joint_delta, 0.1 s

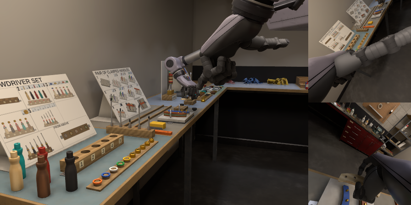R joints -11 64 55 -99 103 9, 206 -603 951, 0 0 -100, -71 70 0, 10, tips 16 27 109, 22 60 110, 5 45 63, -12 43 56, -28 40 51. L joints 7 56 108 -102 87 138, 390 329 1122, -9 15 -99, -49 85 17, 76, tips 122 -1 32, 30 -143 97, 5 -40 64, -11 -38 59, -27 -36 55. Torso joints 763. Base. Camera 603 784 1196, -14 -97 -18, -99 14 0

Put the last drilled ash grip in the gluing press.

R513495459543489557490t502509496i499493496m500500500r500500500l500500500 Lt500500500i500500500m500500501r500501500l500501501
